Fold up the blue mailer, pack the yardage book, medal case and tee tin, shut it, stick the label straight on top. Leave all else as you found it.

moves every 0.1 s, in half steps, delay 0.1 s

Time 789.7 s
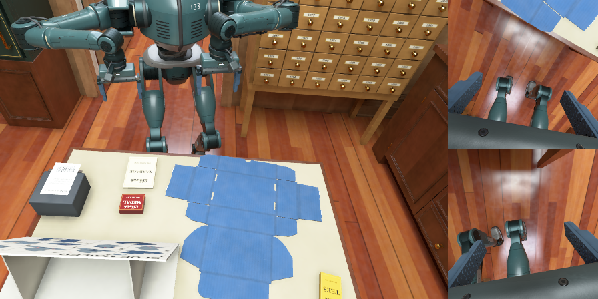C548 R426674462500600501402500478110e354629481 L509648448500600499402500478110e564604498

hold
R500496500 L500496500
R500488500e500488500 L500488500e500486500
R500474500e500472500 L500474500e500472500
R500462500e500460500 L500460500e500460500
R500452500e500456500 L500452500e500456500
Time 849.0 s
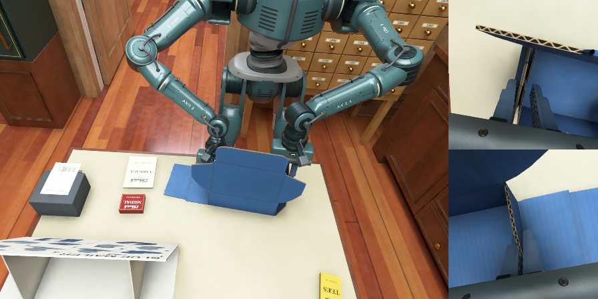C548 R508702387494590456401500514002e453616441 L563674379501598482401504516025e628596417

L574490486508500538500
L573492487509502533500
L576506493509502523500
L578520497513502513497
L561530498512502507500
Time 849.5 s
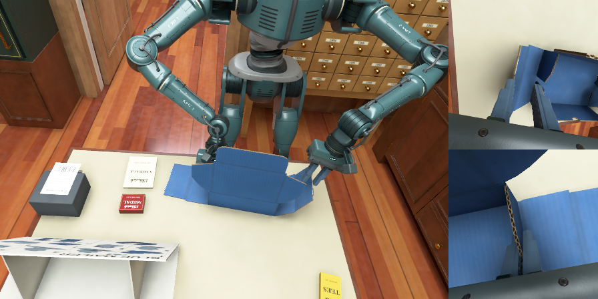C548 R508702387494590456401500514002e453616440 L581672377472595488405474516024e655599426

L535538498509502508491
L507556501505502509500
L490572502502500510494e489538501
L475580502502500510500e476546498
L469578503503500513495e473548498
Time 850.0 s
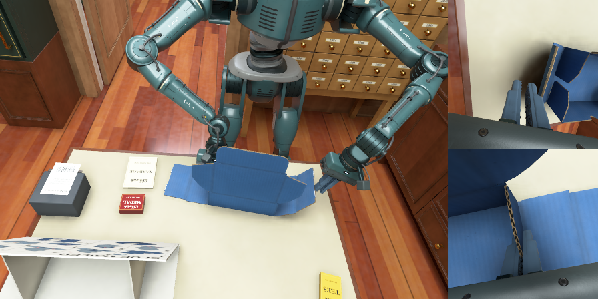C548 R508702387494590456401500514002e453616440 L589684377464593495408465516004e659606429

L468564505502500510500e474542500
L475544502502498507500
L484522500
L493510499499500502500
hold
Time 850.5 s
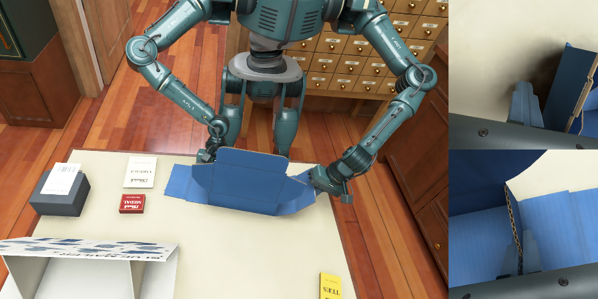C548 R508702387494590456401500514002e453616440 L583698379457590497410458514000e653616429

hold
R498528506 L483498499502500501500
R501528506 L467492499500500503500
L462480499496498505500
L467470496492494504511
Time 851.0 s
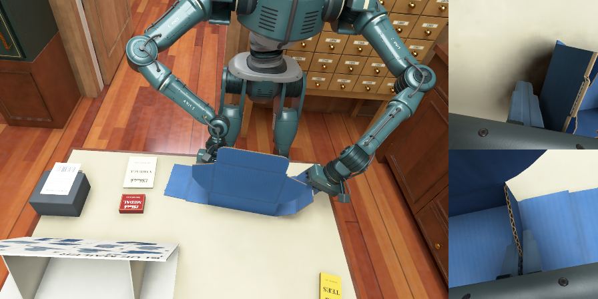C548 R508702387494590457401500514002e454616440 L580697379456590497411457515000e652616429

L477470494490494502500
L484474492491494505524
L489476491491494505500
L494476492491494505519
L494474492493496505500e510482500
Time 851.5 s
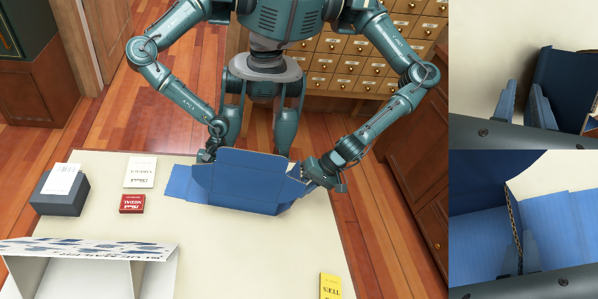C548 R508702387494590456401500514002e453616440 L574689378453587487412454514024e654613429

L491474492496498505513
L481474495496498505500
L471478497495496503504
L457486498493496499500
L447496498491496492500
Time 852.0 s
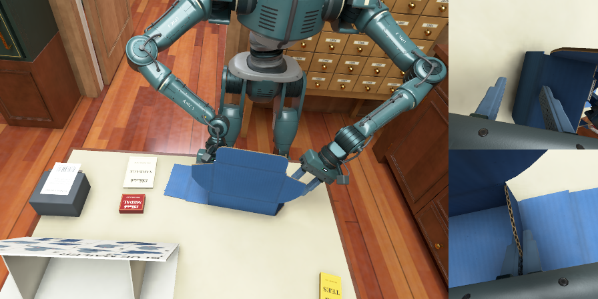C548 R508702387494590456401500514002e454616440 L571682377450584481413452514048e655609428

L447512498487494484500
L454524496484494479500
L465532495482496472500
L474536494481496469500e433506478
L482540490480496468497
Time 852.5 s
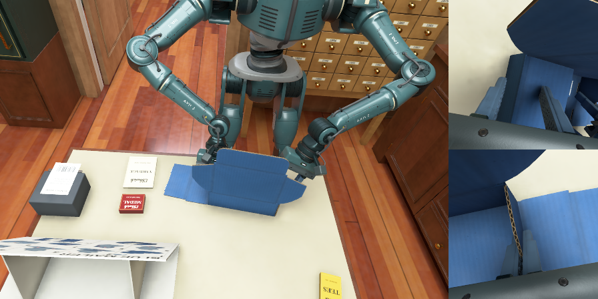C548 R508702387493590457401499514002e454616440 L559684377464587467407467515047e643609423

R501526506 L489538488479496469491
R500520503 L497540487476496472500
R499514502501498498500 L503542487475498477485
R500506500 L509536489481498482500
R500500497500500500500 L508524491486500489490
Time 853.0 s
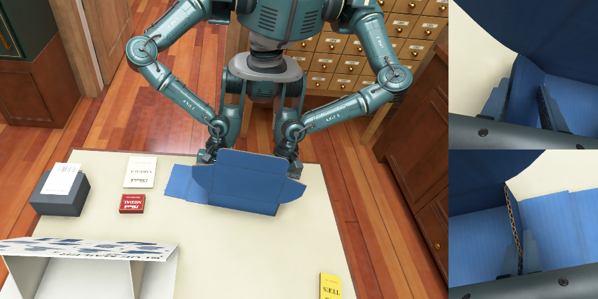C548 R508702387494590457401500514002e454616440 L556693375486585449402494516035e629613420

R500498497 L511516493
L513508497498500499490
L515504497
L508500499500500500491
L507498498
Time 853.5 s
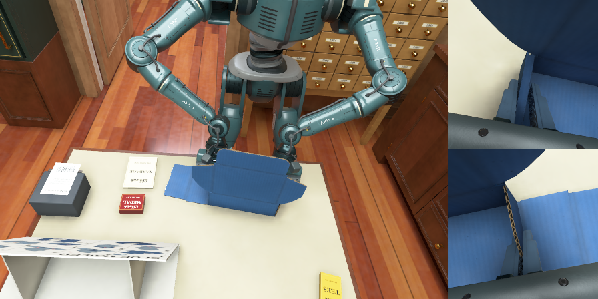C548 R508702387494590457401500514002e454616440 L559696373490582443401499516016e628615421

L503496500501500498495
L503496500501500498495
L500496500500500500495
L500496500
hold
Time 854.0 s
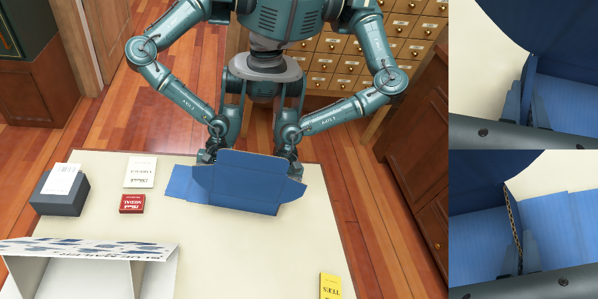C548 R508702387494590457401500513002e453615440 L560695373491582443401500516009e629615421

hold
hold
L500510500502500501507e496500499
L501520498e494506501
L501528498e492512504
L504532498500500500507
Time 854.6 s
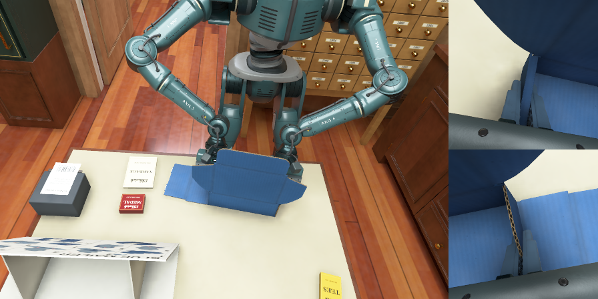C548 R508702387493590457401499514002e453616440 L559696373490582444401500517009e628615421

L503536500
L504534501
L504534501
L504536501
L504540501
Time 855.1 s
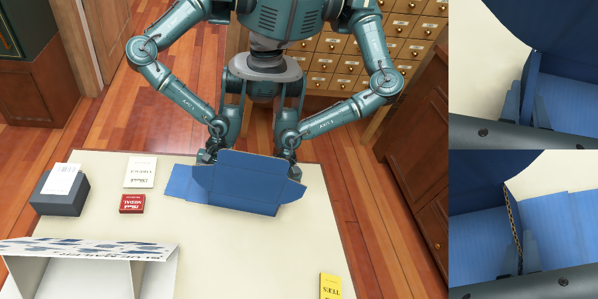C548 R508702387493590457401499514002e454616440 L559700372490582444401499517010e627617421

L504544501
L504544501496498499500
L504542498494498501507
hold
L504540498
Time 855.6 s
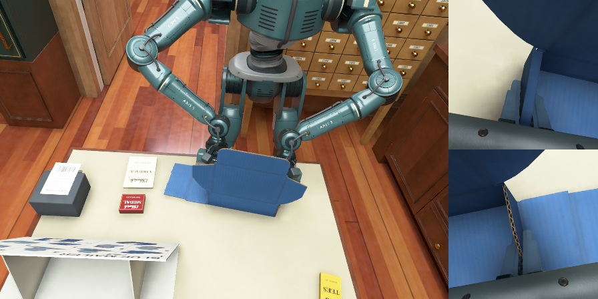C548 R508702387493590457401499514002e454616440 L559700373491584446401500517010e627617422

L504534498
L504526498
L504520498
L504514498
hold
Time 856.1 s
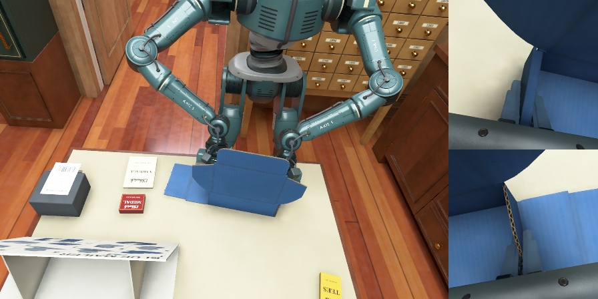C548 R508702387493590457401499514002e454616440 L559700373490584446401499517010e627617421

L504514498
hold
hold
L503514500493498499490
R501500498498500499510 L503512500
R500500500501500498506
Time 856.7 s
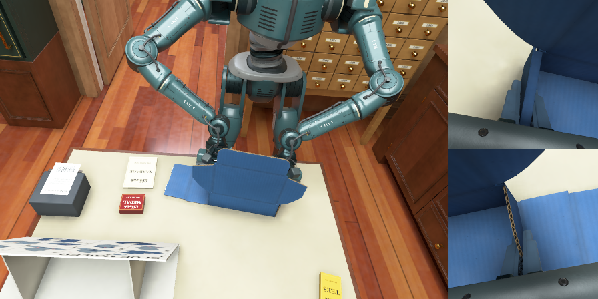C548 R508702387493590457401499514002e454616440 L559700373490583445401499516009e627617422

R499498502504502498514
R499494502506504499500
R499490504507504498520
R500488503507502498500
R500488500507502498514
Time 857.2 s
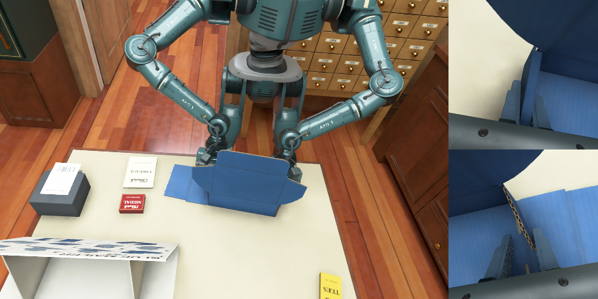C548 R508700387494592461401500516032e453615440 L559700373491583446401500516009e627617422

R505486497507500498500
R512484495506500499510e509486486 L503512500494500501500
R526484490506500499500
R538486485506500499500
R551490479508500499500
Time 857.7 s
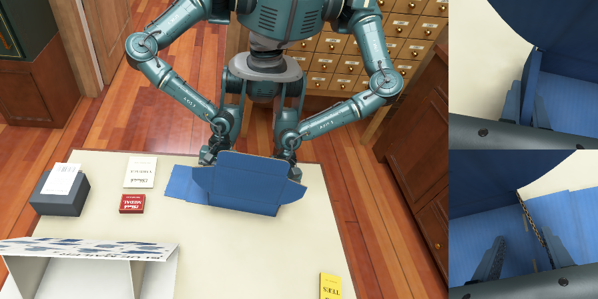C548 R512696386495594466401500516051e455612438 L560700373491583446401499516009e627617422

R557494472508500499500
R552498462
R541500456
R526500456
R514500465
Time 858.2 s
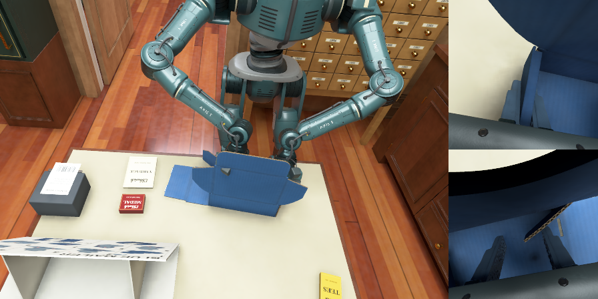C548 R524695377495595470401500516051e466613430 L560700373491583446401499516009e627617422

R507496495501500498500e505492494
R504490527503500500497
R498478550506500499497 L500512500
R493468556507500498500
R482456547507500498489
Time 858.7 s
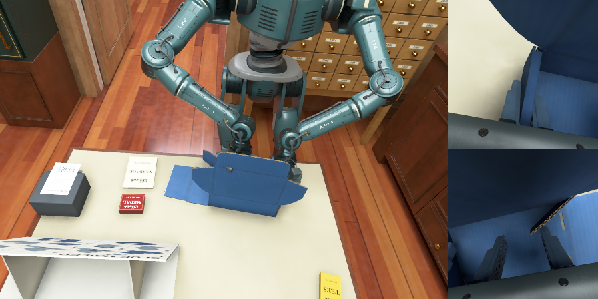C548 R525692382495596472401500516048e467612429 L560700373491583446401500516009e627617422

R472450537507500498479
R470462530508500499500
R474476528508500499485
R475490534510500500500e474484515
R473498542514500499482e471486520
